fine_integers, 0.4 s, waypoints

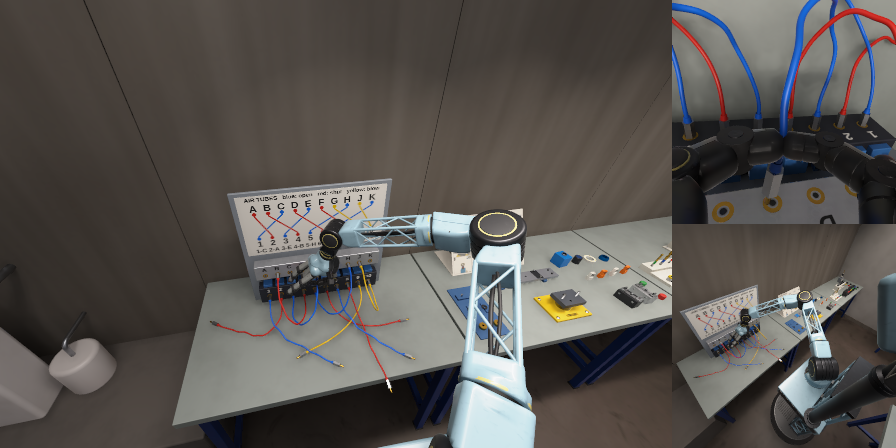R 746 161 196, 10 26 -96, -10 96 25, 0, tips 0 -11 157, 30 108 170, 0 7 159, -30 94 176. Base. Head -9 36. Camera 27 190 1004, 80 -12 -58, -15 -99 0
74620,16134,19633,-1355,29979,3913,0,0,-1132,15695,3035,10827,17014,0,676,15853,-3034,9447,17607,0,0,0,-1509,6208

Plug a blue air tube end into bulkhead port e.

76069,16893,18782,-1700,29994,3944,0,0,429,14678,3034,10836,16962,0,-1657,14087,-3034,9408,17584,2,0,4,-1537,6220
